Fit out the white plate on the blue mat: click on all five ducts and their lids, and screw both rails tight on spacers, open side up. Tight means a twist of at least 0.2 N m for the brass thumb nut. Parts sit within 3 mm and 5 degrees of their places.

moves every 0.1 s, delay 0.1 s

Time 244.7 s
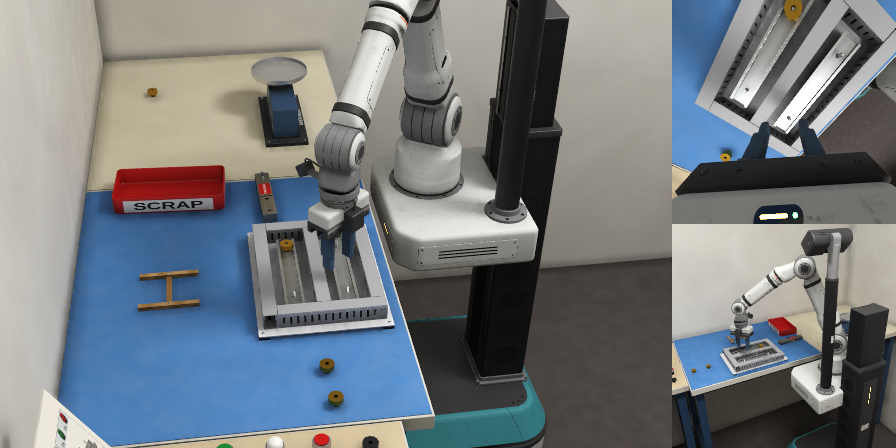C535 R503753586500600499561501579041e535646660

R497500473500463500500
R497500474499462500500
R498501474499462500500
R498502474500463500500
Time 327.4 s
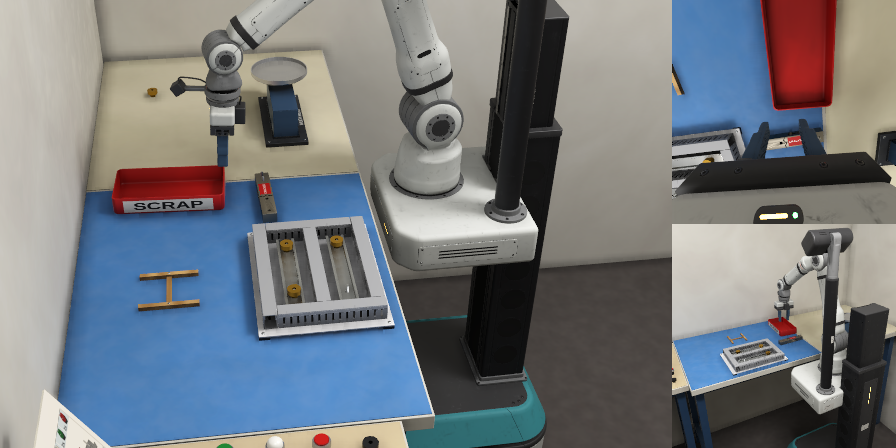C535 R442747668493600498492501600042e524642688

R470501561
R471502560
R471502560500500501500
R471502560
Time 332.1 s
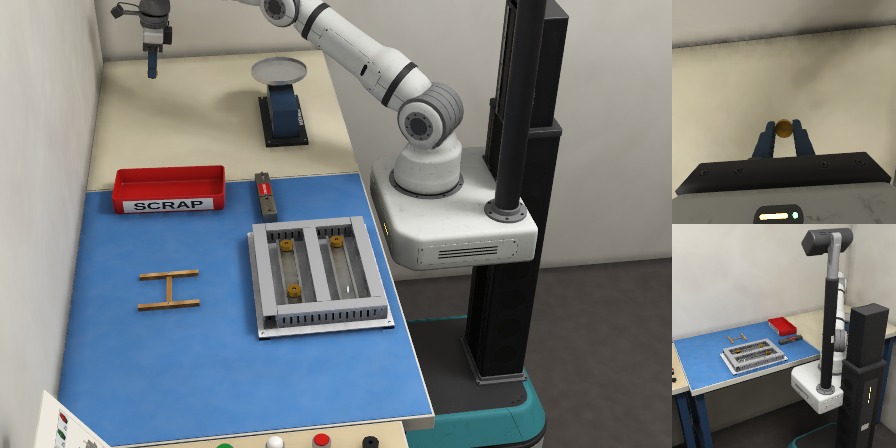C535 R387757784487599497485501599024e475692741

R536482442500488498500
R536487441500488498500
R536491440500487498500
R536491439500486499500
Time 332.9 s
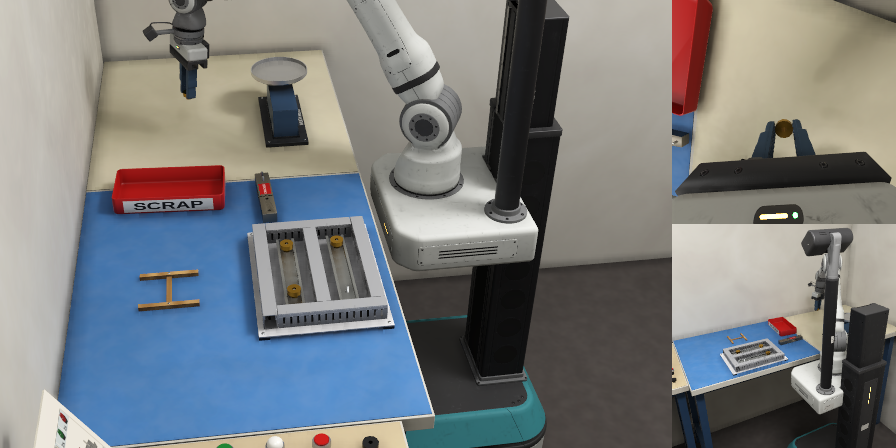C535 R418747733491599495448500586024e502652713

R535495440500483499500
R535496440499483499500
R535497440499483500500
R536498439500483500500
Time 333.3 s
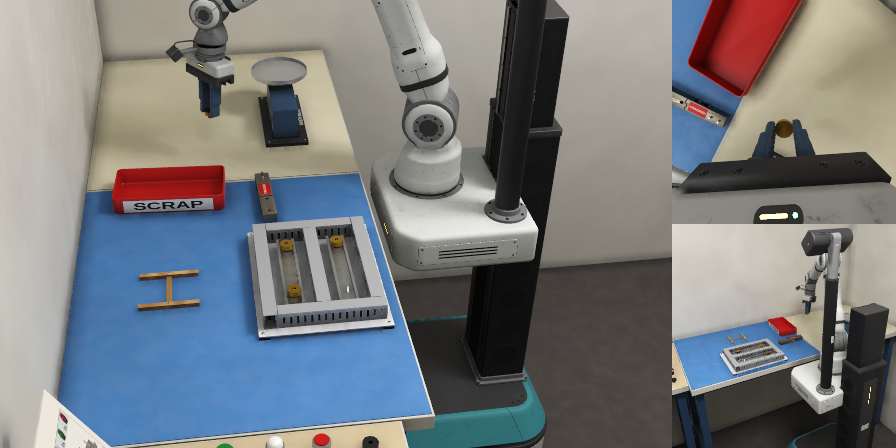C535 R434746708493600493429500570024e517644702

R535498439500482500500
R535498439500482499500
R535499440499482500500
R535499439499482500500
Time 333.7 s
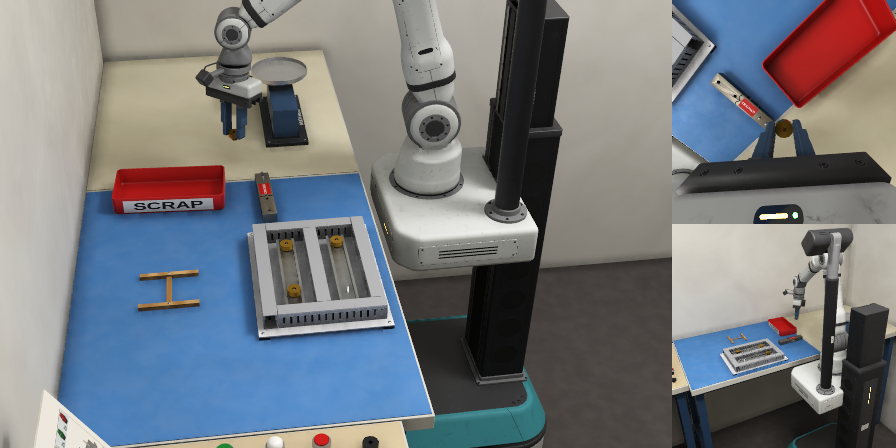C535 R449745682495600493413499550024e530640695

R535500439499483500500
R535501439499483500500
R535501439499483500500
R534501439499483500500
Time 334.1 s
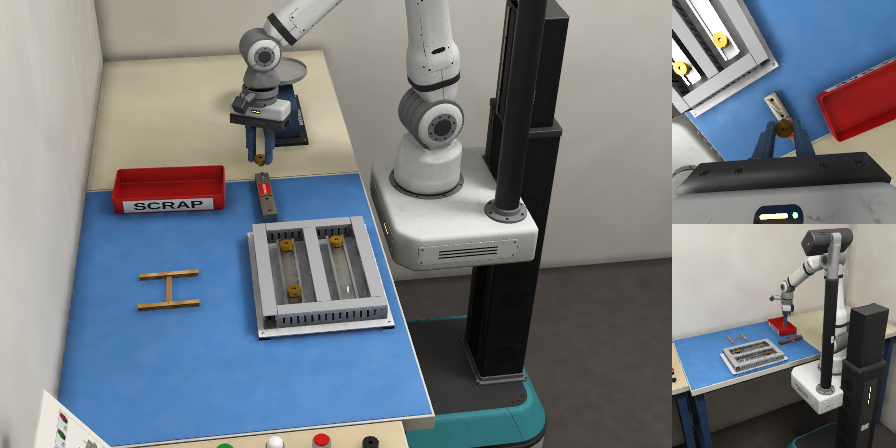C535 R465745656496600491403499526024e540639692

R534502438499484500500
R535503438499484500500
R535504438499485499500
R535505438498486499500
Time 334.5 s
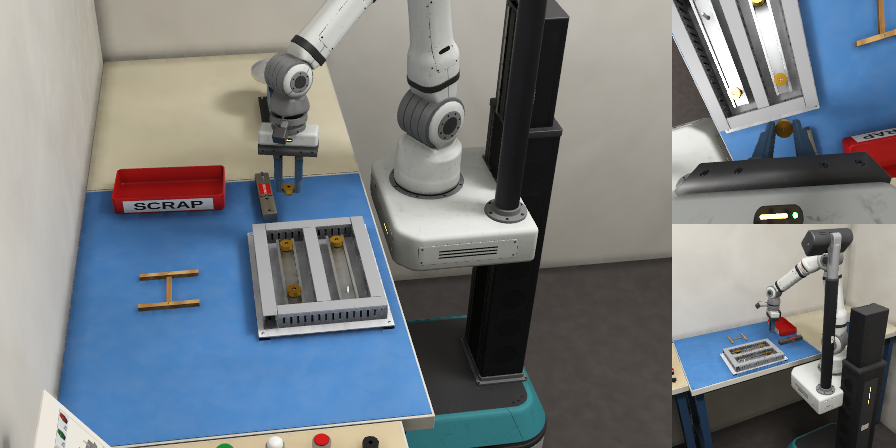C535 R481747631498599490400498502024e542639688

R535507438498486500500
R535508438498486500500
R535511438498488499500
R533515440498489498500
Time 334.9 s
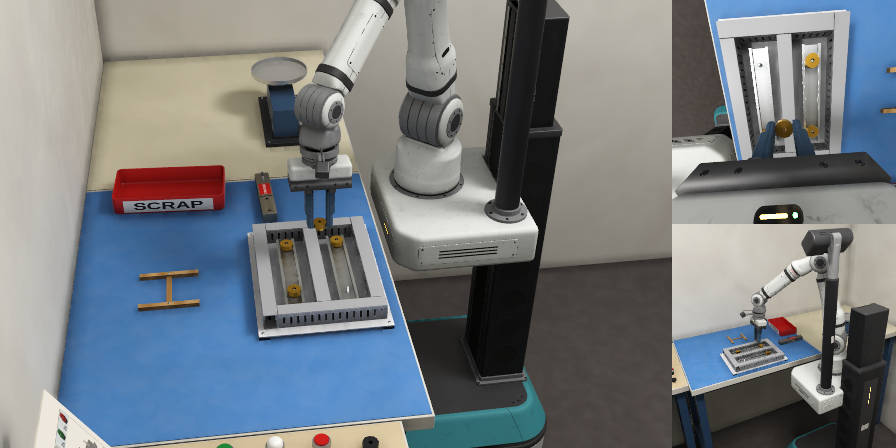C535 R496750606500599489402498482024e539640679

R528520450498491498500
R521523462498493498500
R511521478498496499500
R504516491
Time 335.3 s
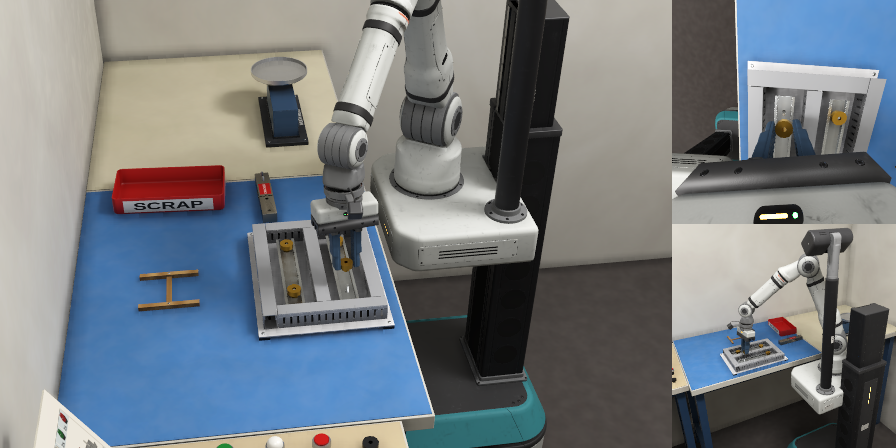C535 R507758587504599487404500470024e536644664

R500510498
R499505500
R499502500
R500501500
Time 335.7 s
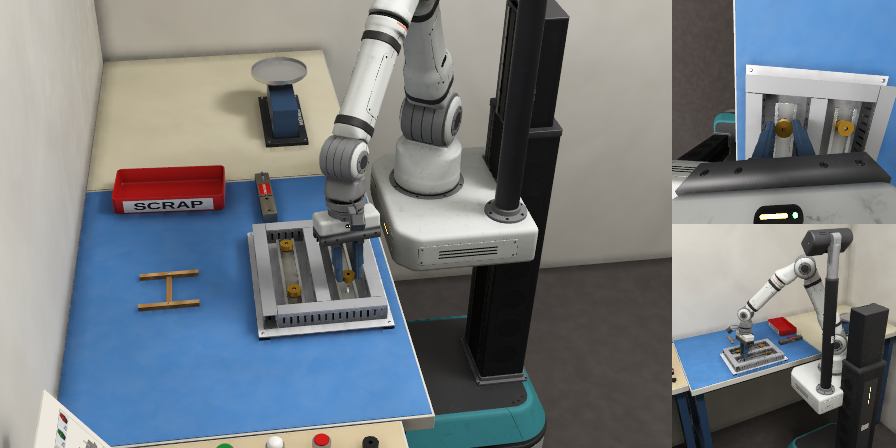C535 R507762586504599486405500470024e535646660

hold
hold
hold
R500500500
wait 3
R500501500
R499502500
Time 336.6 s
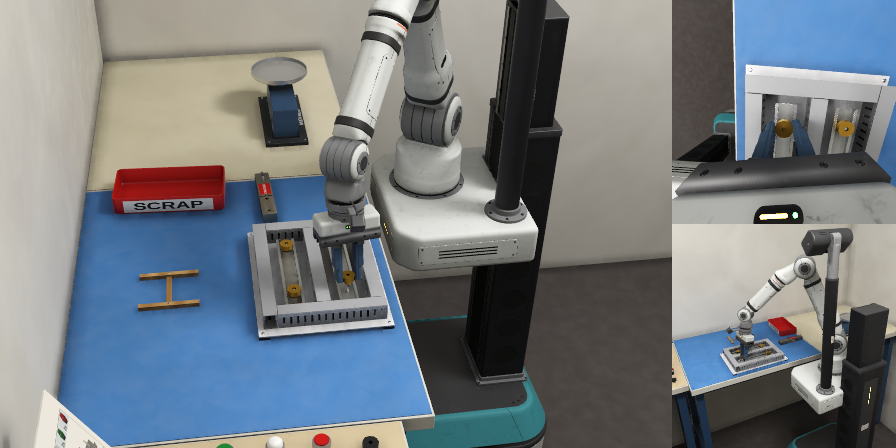C535 R507762586504599486405500470024e535646660

R499504500
R500505500
R500505500
R500505500
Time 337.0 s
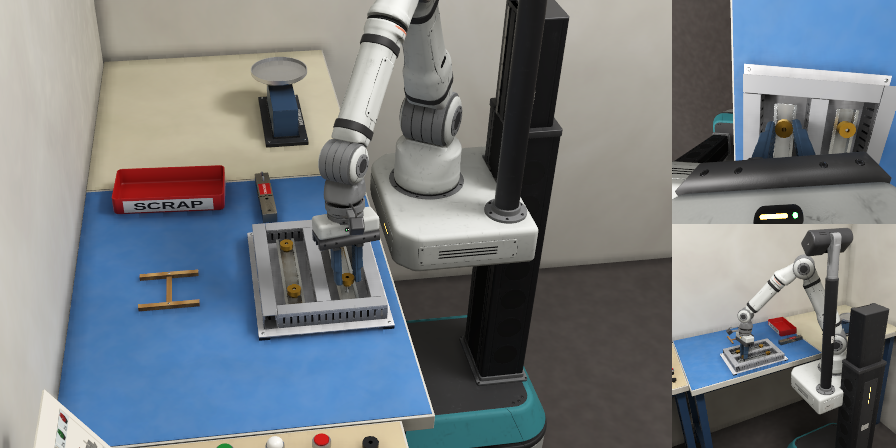C535 R507764586504599486405500470024e534647659

R500505501
R500505501
R500504500
R500502500
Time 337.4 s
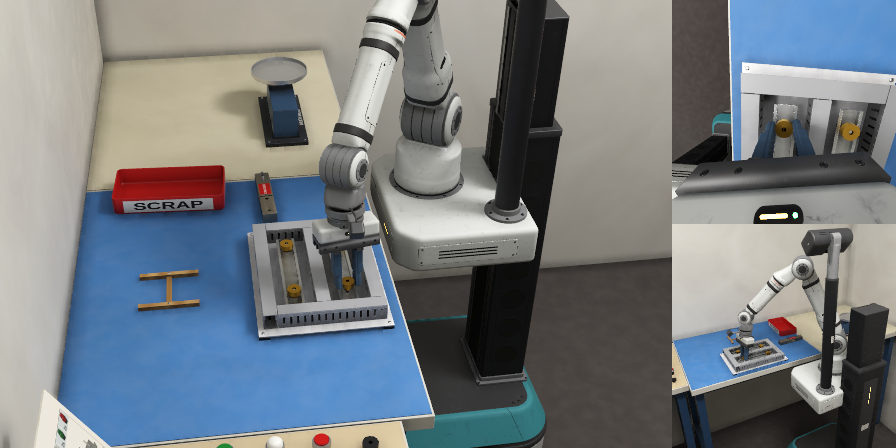C535 R507766586504599486405500470025e534647658

hold
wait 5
R500500500500500500510
hold
hold
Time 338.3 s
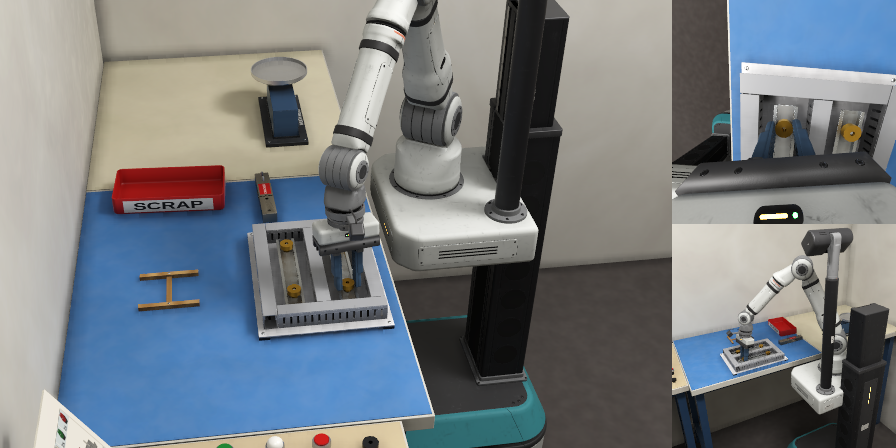C535 R507767586504599486405500470028e534647657

hold
hold
R500499500503500500500
R500499501506500501500
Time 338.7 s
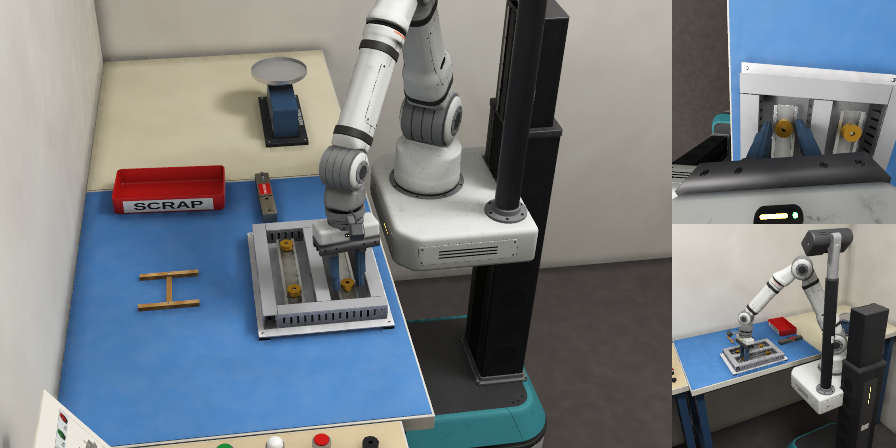C535 R507767586504599487404500470034e534647657

R500500501508500503500
R500499501509498503500
R500499500506482502500
R499500500502462501500
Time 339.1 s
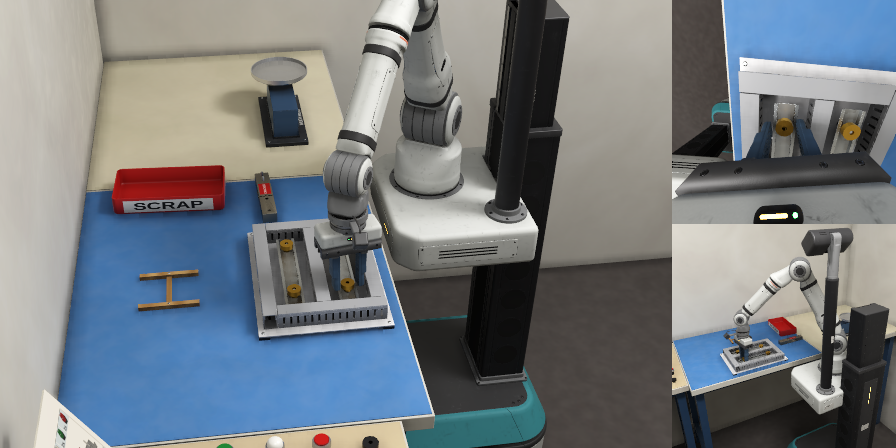C535 R507766586501600498406500466034e534649654

R500500501500450501500
R500500500500447500500
R500500500500447500500
R500500500500447500500
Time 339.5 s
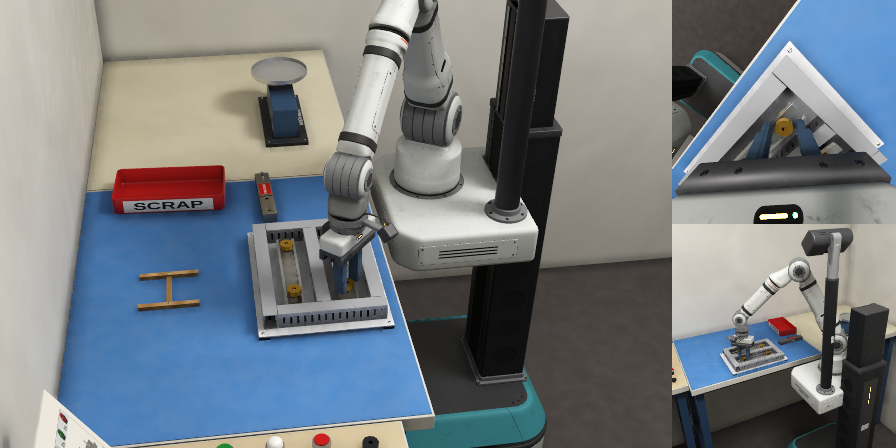C535 R507767586501600499452500412034e534649653

R500499500499447500500
R500500500499449500500
R500500500500465500500
R500500500500485500500
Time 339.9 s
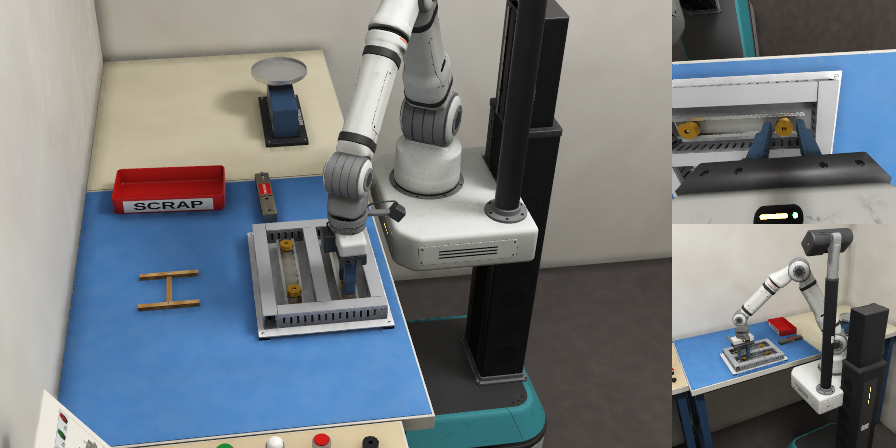C535 R507767586501600499527499404034e534649653

hold
R500500500500500500466
hold
hold
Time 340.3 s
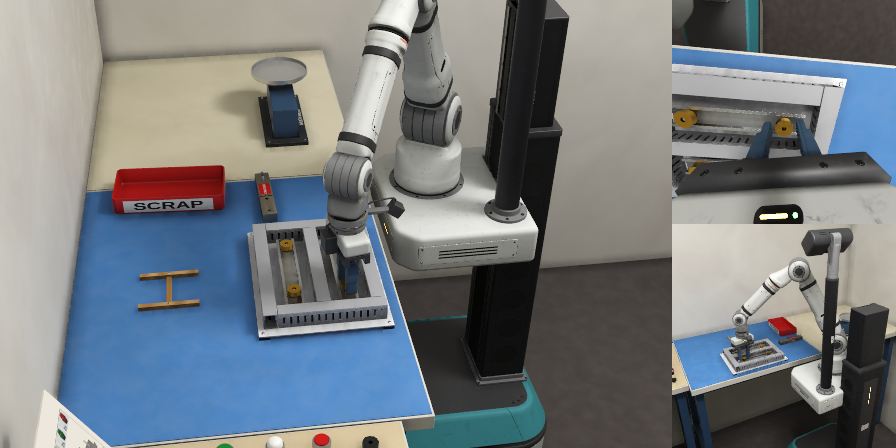C535 R507767586501600499530499405030e534649653

hold
hold
hold
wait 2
R500500500500522500500
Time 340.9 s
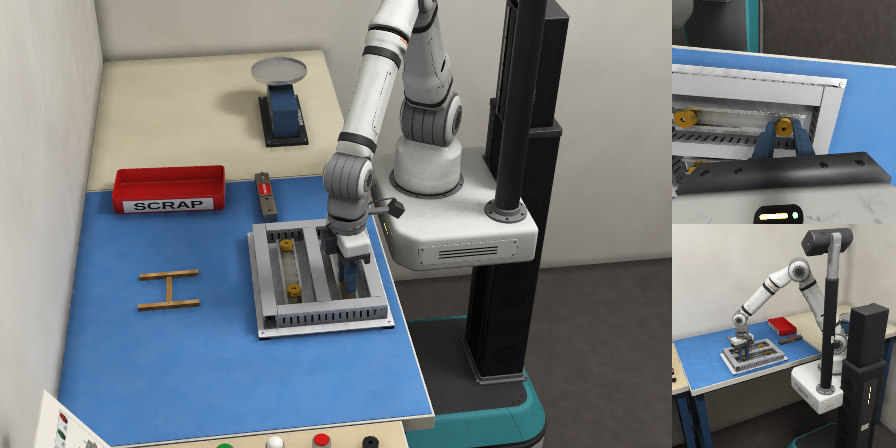C535 R507767586501600499530499405024e534649653

R500500500500543500500
R500500500500551500500
R500500500500552500500
R500500500500552500500
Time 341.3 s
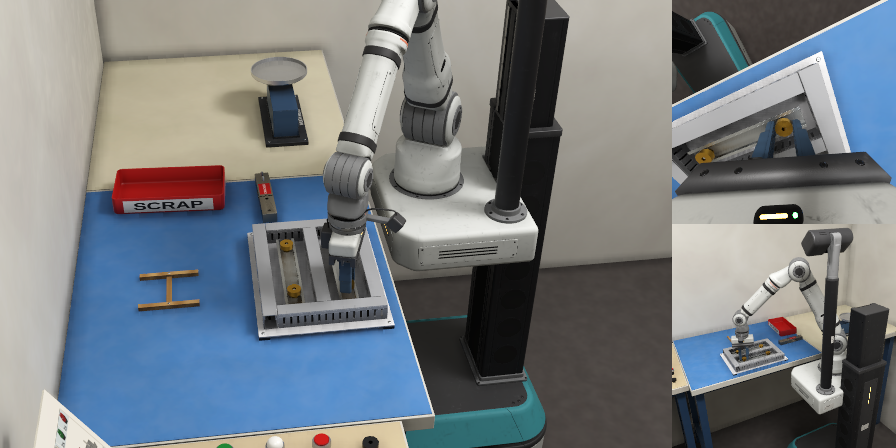C535 R507767586501600499472499404024e534649653

R500500500501552500500
R500500500501552500500
R500500500500552500500
R500500500500552500500
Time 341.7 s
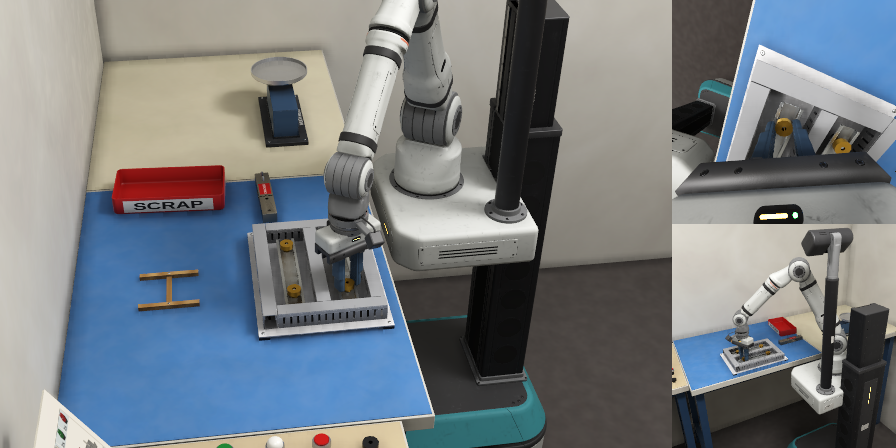C535 R507767586500600499413500451024e534649653

R500500500500552499500
R500500500500552499500
R500500500500552499500
R500500500501552499500
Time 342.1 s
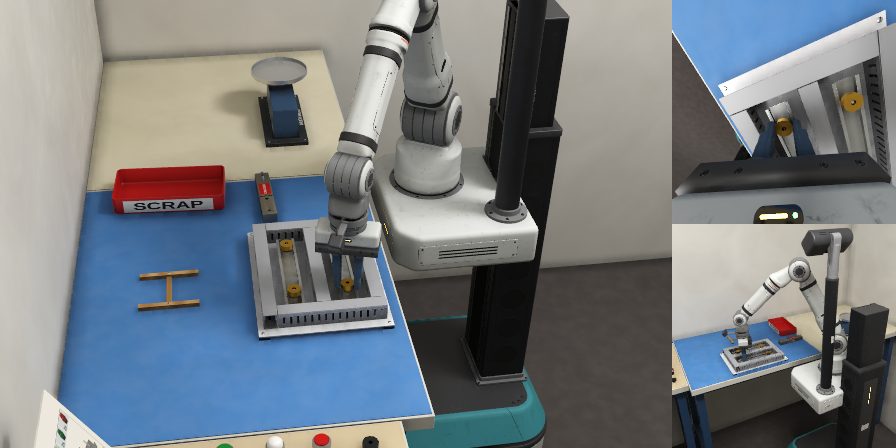C535 R507767586500600499403501525024e534649653

R500500500501552499500
R500500500500552500500
R499500500500552500500
R499500500500552500500
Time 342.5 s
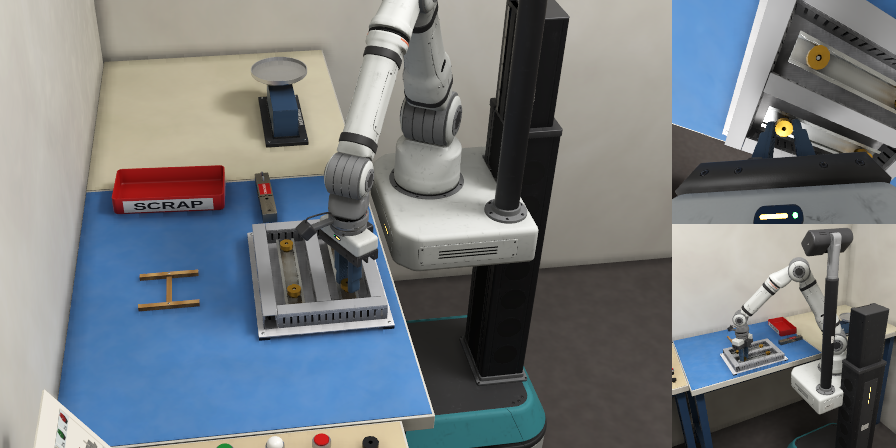C535 R507767586501600499457501590024e534649653

R499500500500552500500
R499500500500552500500
R499500500500552500500
R499500500500552500500
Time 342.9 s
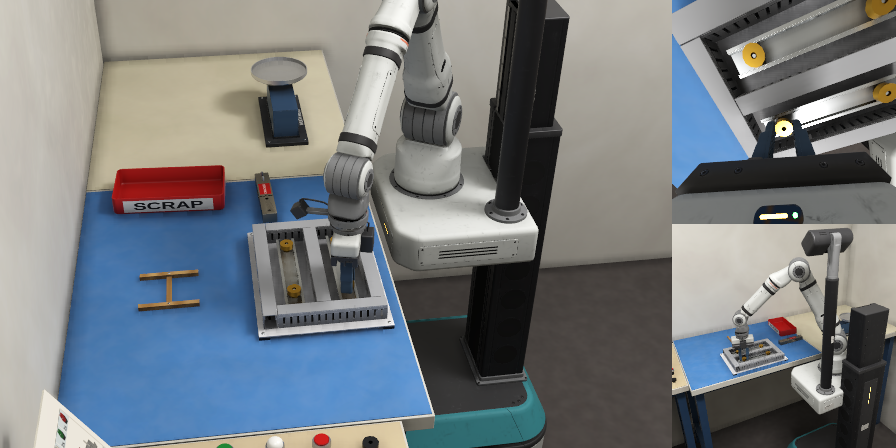C535 R507767586501600499523501597024e534649653

R499500500500552500500
R499500500500552500500
R499500500501552500500
R500500500501552500500
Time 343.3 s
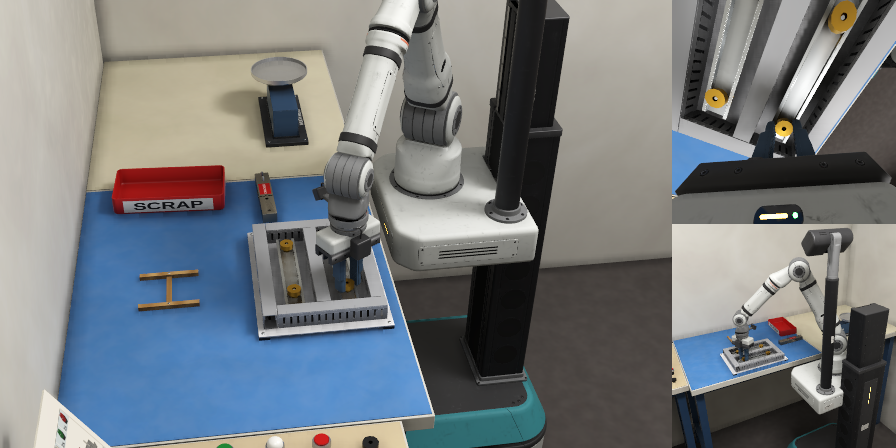C535 R507767586501600499584500554024e534649653

R500500500500550500500
R500500500500542500500
R500500500500531500510
R500500500500517500508
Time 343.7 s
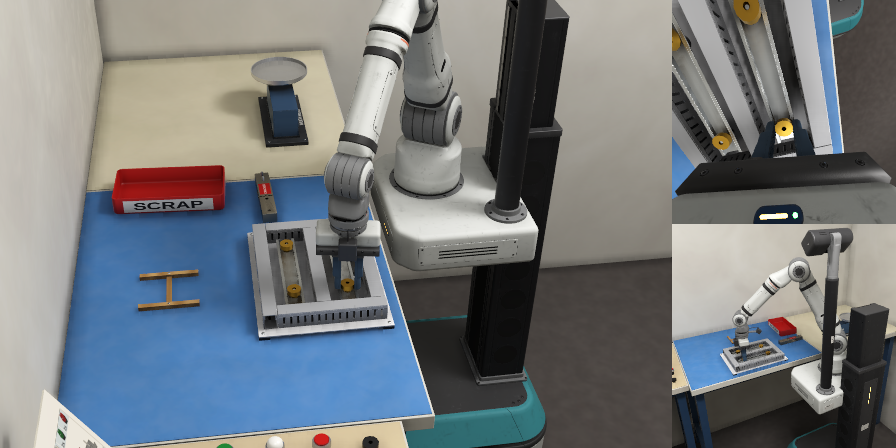C535 R507767586500600499600500490024e534649653

R500500500500506499500
hold
R500500501500496500500
R500500501500477501500
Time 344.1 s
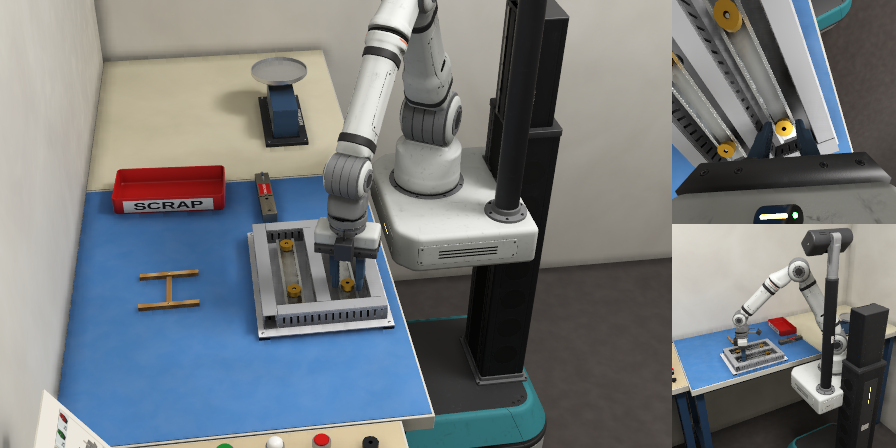C535 R507767586501600499598499481032e534649653

R500499500500457500500
R500499500500447500500
R500500500500446500500
R500500500500445500500
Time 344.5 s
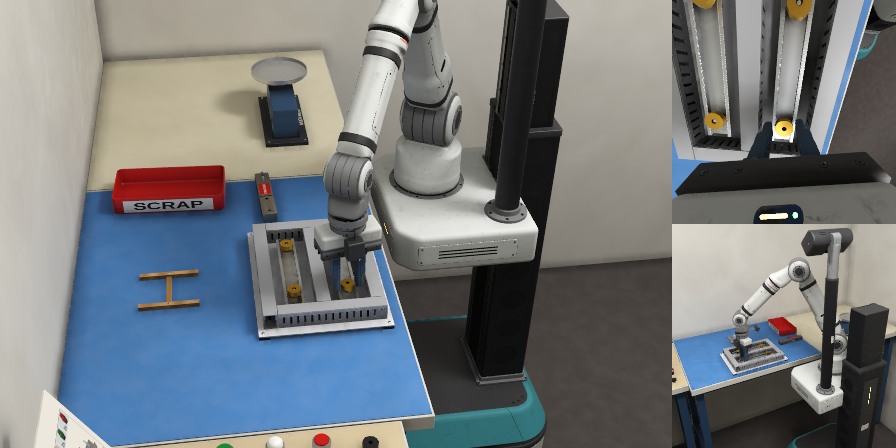C535 R507767586500600499591500542032e534649653

R500500500500445500500
R500500500499445500500
R500500500499445500500
R500500500500445500500
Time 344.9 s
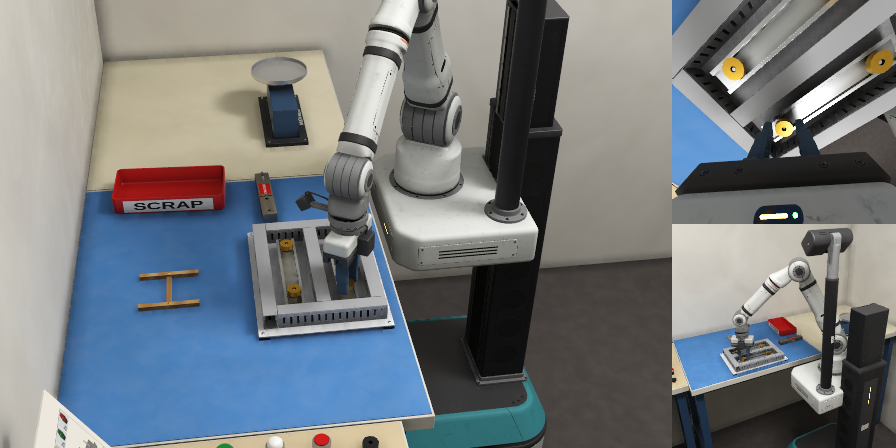C535 R507767586501600499532501595032e534649653

R500500500500445500500
R500500500500445500500
R500499500500445500500
R500500500500445500500
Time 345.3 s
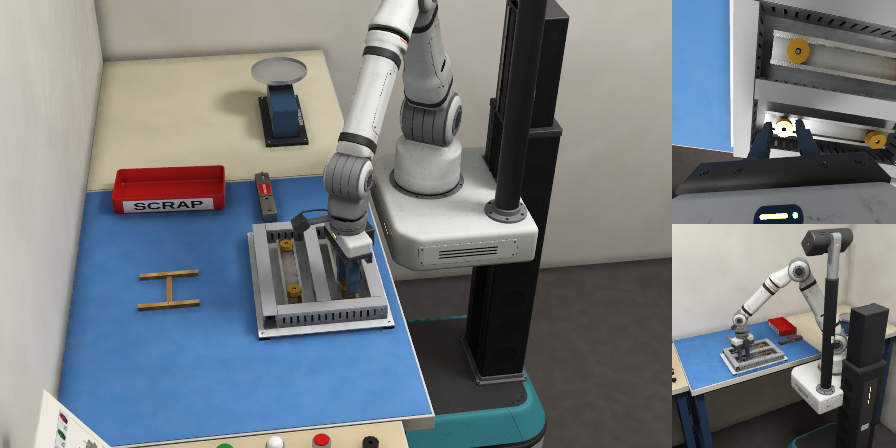C535 R507767586501600499453501588032e534649653

R500500500500446500500
R500500500500446500500
R500500500500445500500
R500500500499445500500
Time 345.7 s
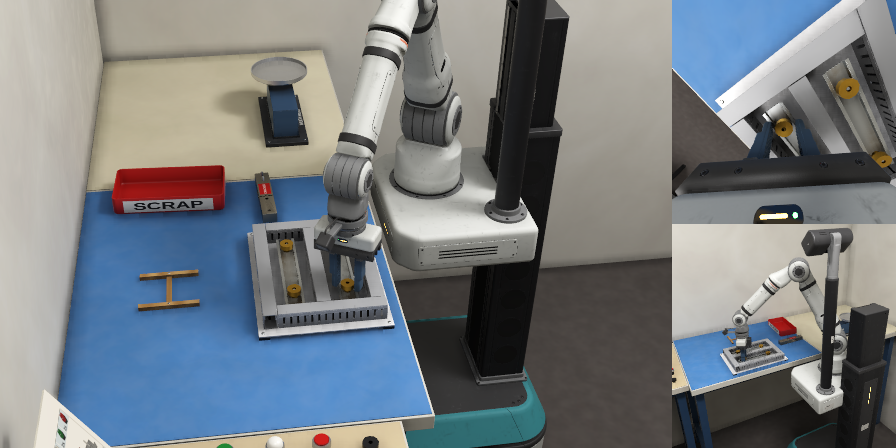C535 R507767586501600499401501517032e534649653

R500499500499445500500
R500499501500445500500
R500500500500445501500
R500500500500445500500
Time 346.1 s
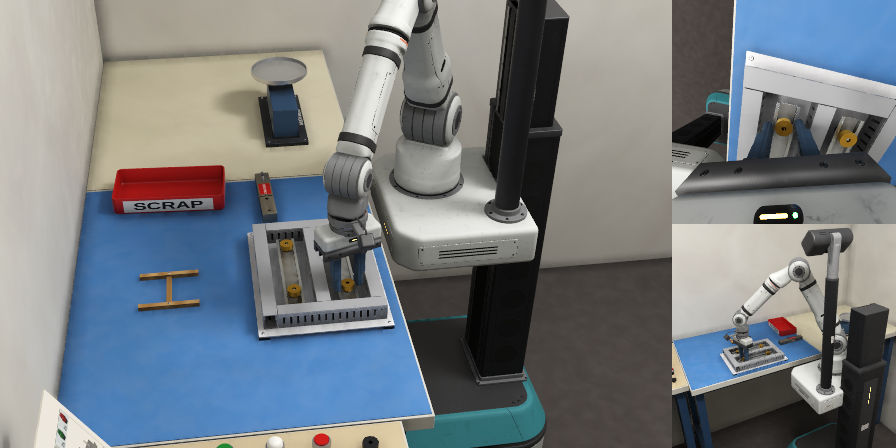C535 R507767586501600499414500448032e534649653

R500500500500445500500
R500500500499445500500
R500500500499445500500
R500499500500445500500
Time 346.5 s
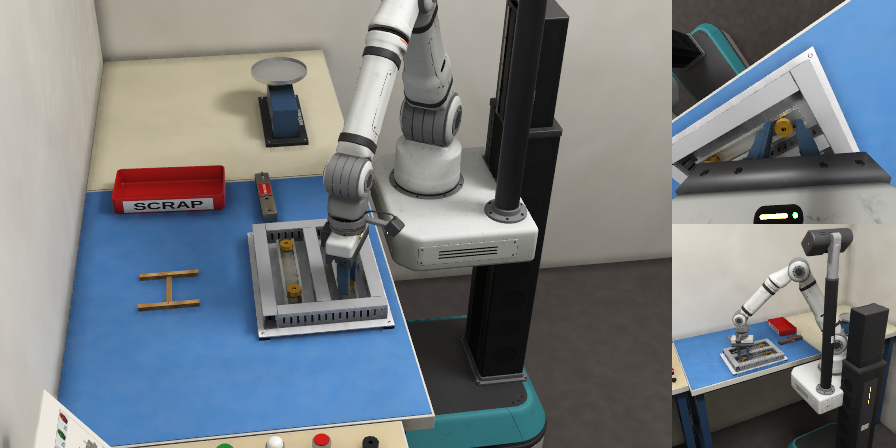C535 R507767586501600499479499402032e534649653

R500500500500447500500
R500500500500456500500
R500500501499468500500
R500500500499483500500
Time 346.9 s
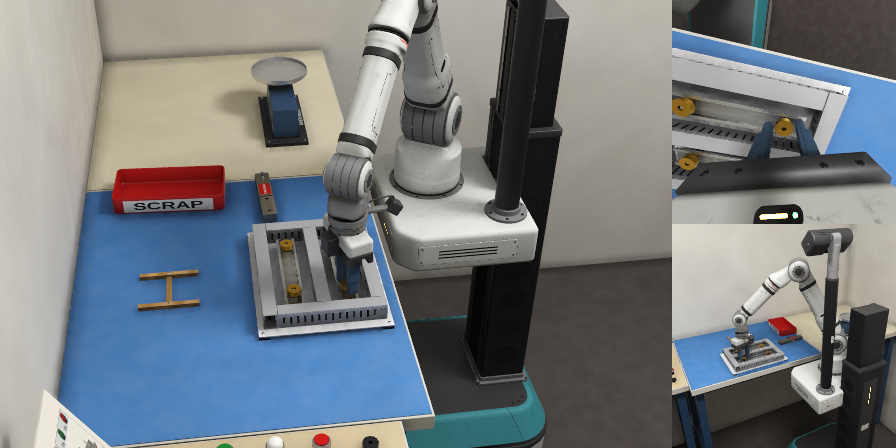C535 R507767586501600499547499412032e534649653

R500500500500494500500
hold
R500500500500500500468
hold
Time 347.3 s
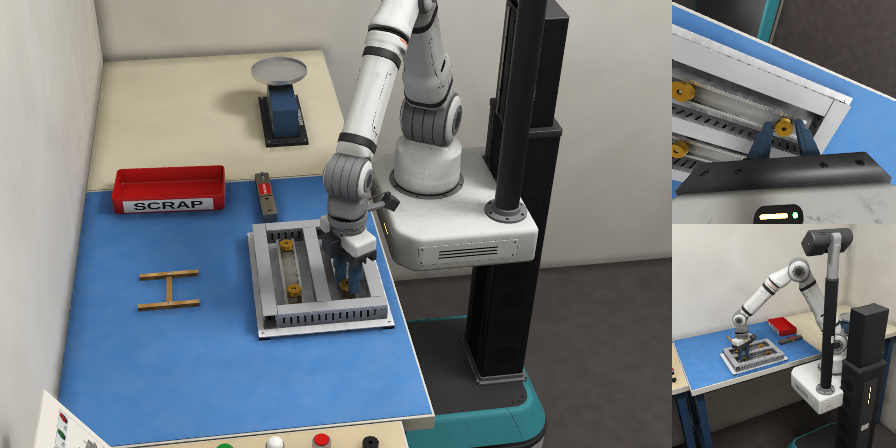C535 R507767586501600499556499417032e534649653

hold
hold
hold
hold
R500499500500523500500
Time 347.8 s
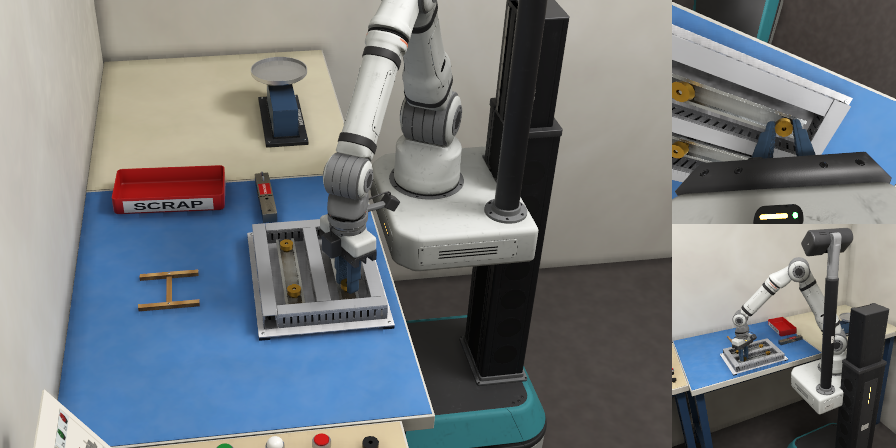C535 R507767586501600499556499417024e534649653

R500499500500546500500
R500499500500554500500
R500499500501554500500
R500499500501555500500
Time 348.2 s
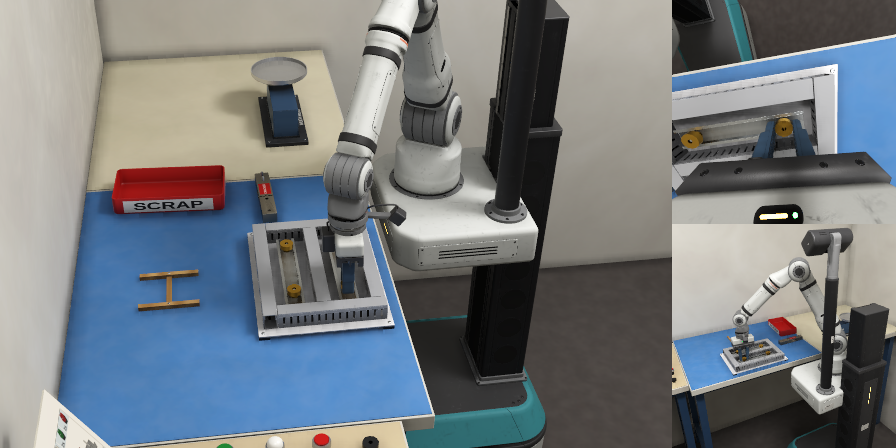C535 R507767586501600499486499401024e534649653

R500499500500555500500
R500499500500555500500
R500499500501555500500
R500499500501555500500
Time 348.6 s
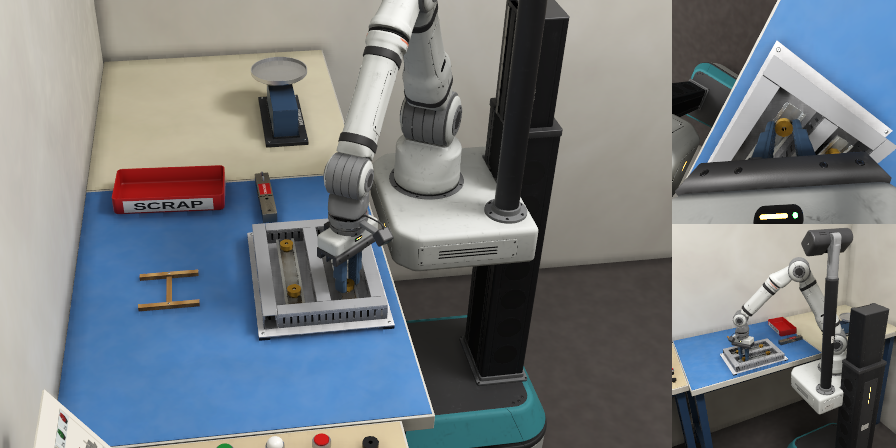C535 R507767586500600499419499442024e534649653

R500499500500555500500
R500499500500555499500
R500499500500555499500
R500499500500555500500
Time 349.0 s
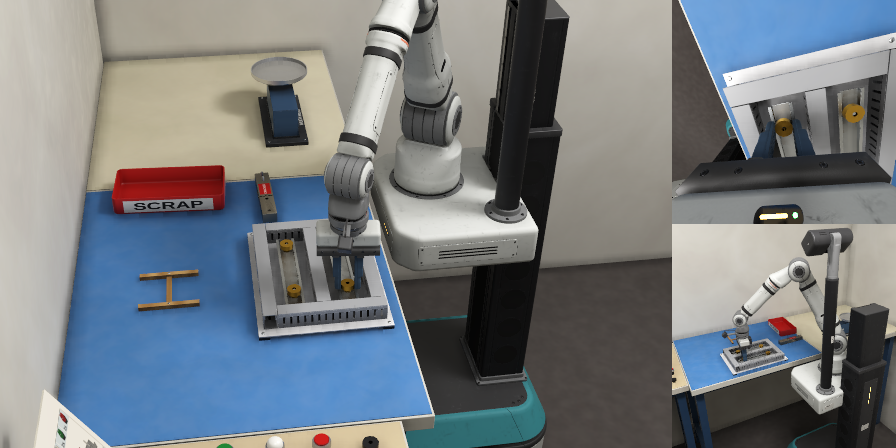C535 R507767586500600499402500519024e534649653

R500499500500555500500
R500499500500555500500
R500499500500555500500
R499499500500555500500
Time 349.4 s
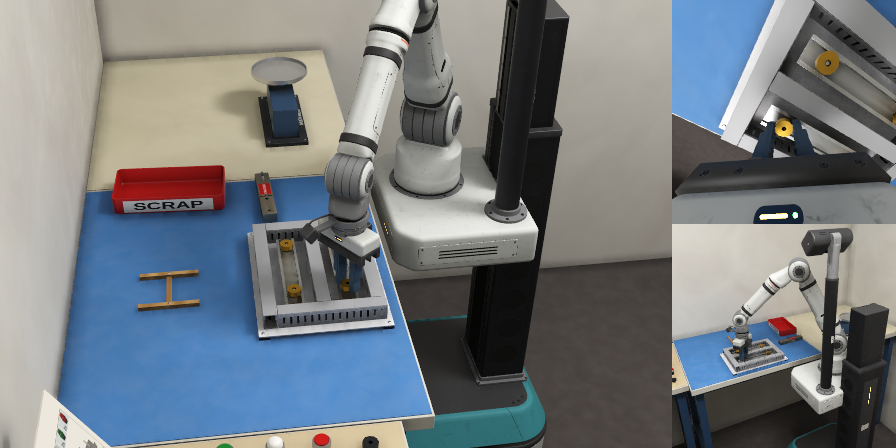C535 R507767586500600499438501579024e534649653

R499499500500555500500
R499499500500555500500
R499499500500555500500
R499499500500555500500
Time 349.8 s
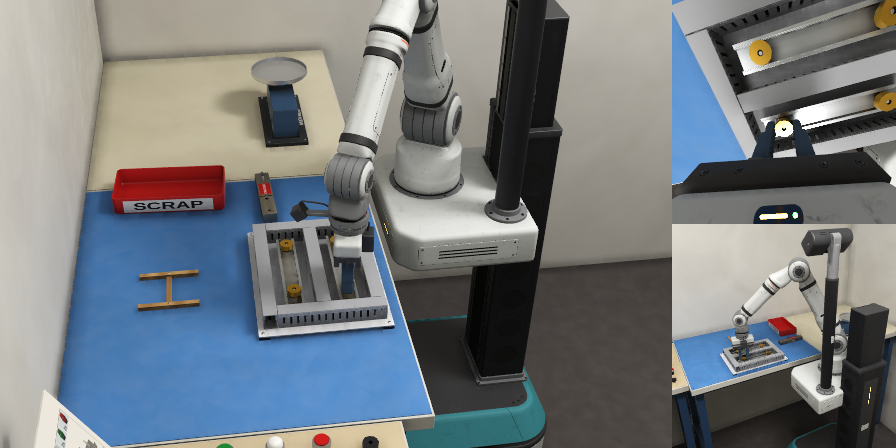C535 R507767586500600499515501599024e534649653

R499499500500555500500
R499499500500555500500
R499499500500555500500
R500499500500555500500
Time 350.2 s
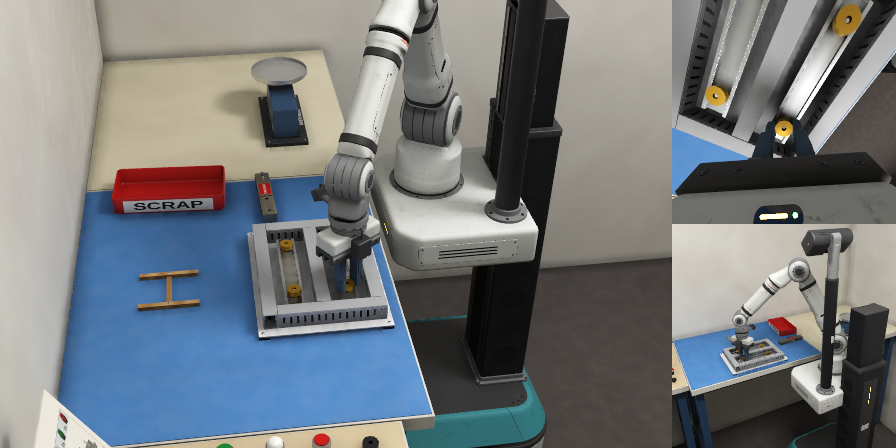C535 R507767586500600499587500548024e534649653

R500499500500553500500
R500499500500544500500
R500499500500532500510
R500499500500518500508
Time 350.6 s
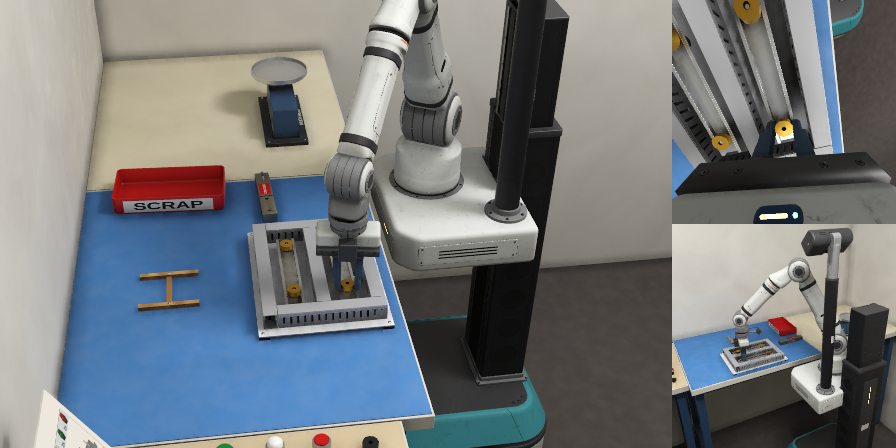C535 R507767586500600499599500486024e534649653

hold
R500500501
R500500501500496500500
R500500500500477500500
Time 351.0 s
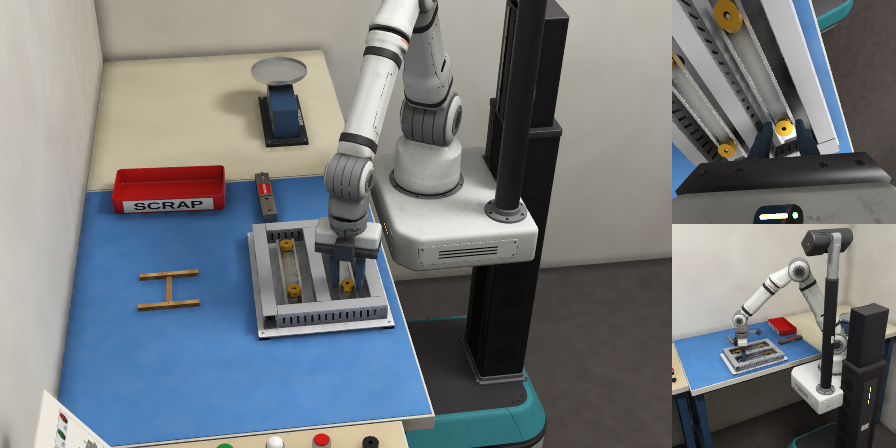C535 R507767586500600499598500481032e534649653

R500500500500457500500
R500500500500447500500
R500500500500445500500
R500500500500445500500
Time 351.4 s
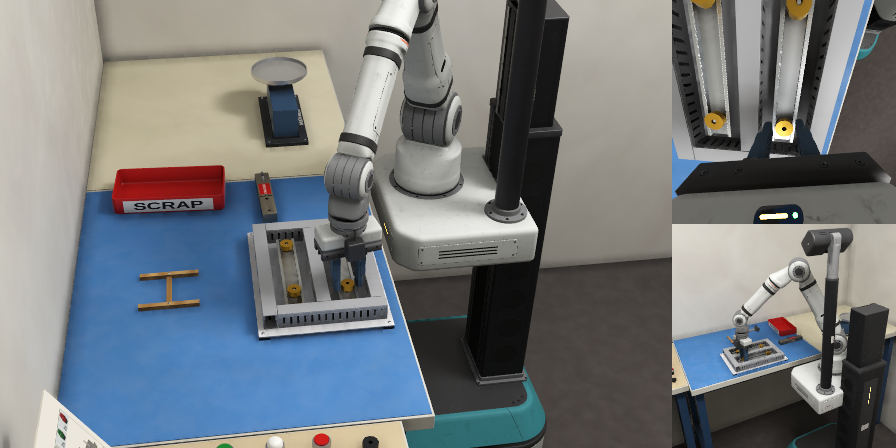C535 R507767586500600499591500542032e534649653

R500500500500445500500
R500500500500445500500
R500500500500445500500
R500500500500446500500
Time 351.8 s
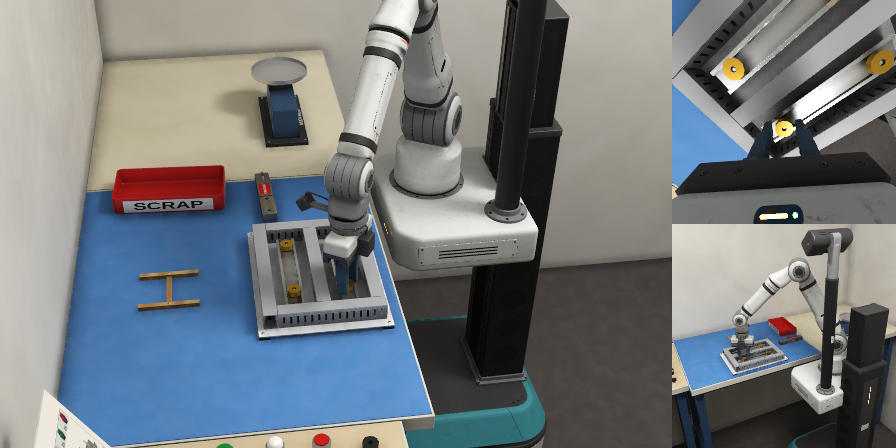C535 R507767586500600499532501595032e534649653

R500499500500446500500
R500499501500445500500
R500500500500445500500
R500500500500445500500
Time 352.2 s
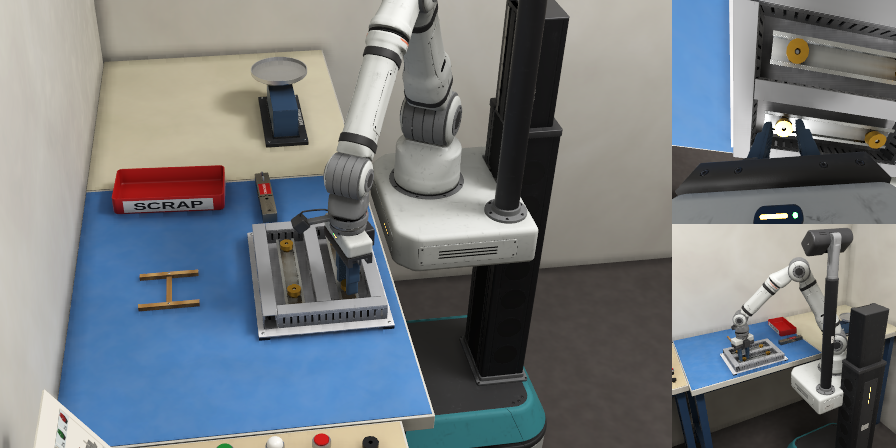C535 R507767586500600499453501588032e534649653

R500500500500445500500
R500500500500445500500
R500500500500445500500
R500500500500445500500
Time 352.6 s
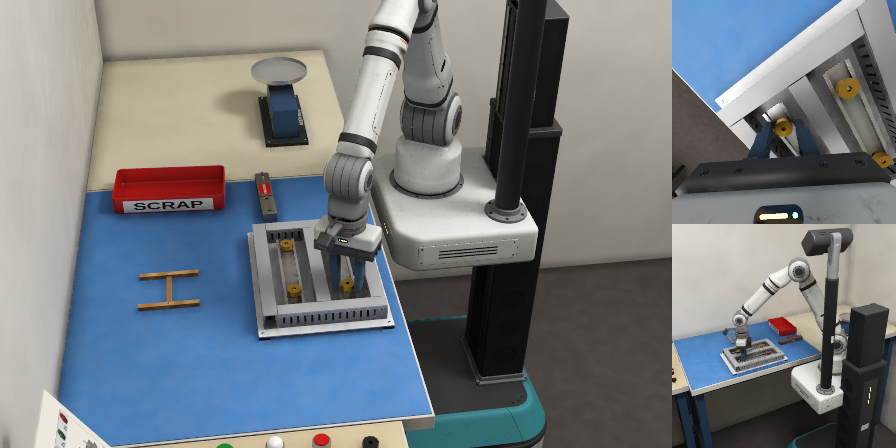C535 R507767586501600499404501527032e534649653

R500499500500445500500
R500499500500445500500
R500500500500445500500
R500500500499445500500
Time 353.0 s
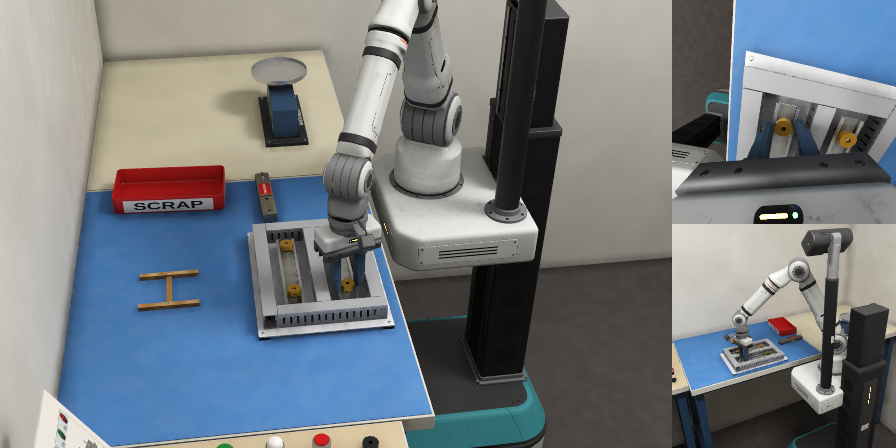C535 R507767586501600499414500448032e534649653

R500500500499445500500
R500500501500445500500
R500500501500445501500
R500500500500445500500
